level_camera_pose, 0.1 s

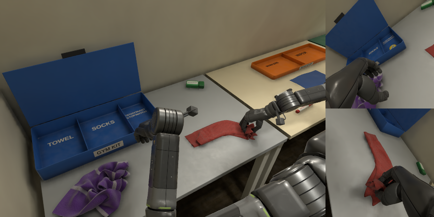R 386 760 736, 0 100 0, -92 0 38, 4, tips 17 42 122, 21 61 125, 4 62 124, -12 60 122, -28 61 109. L -44 585 516, 0 100 1, 55 0 -84, 51, tips 15 -14 124, 21 -80 125, 4 -80 126, -12 -81 121, -28 -83 109. Base. Camera 777, -2 64 77, 100 3 0
R596690434500600500408500538004t500500500i500500500m500500500r500500500l500500500 L489646379500600501555500416051t500500500i500500500m500500500r500500500l500500500 B500500500

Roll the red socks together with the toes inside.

R596691434500600500408500538000t502521490i499487496m501493498r500498500l500499500 L489646379500600501555500416052
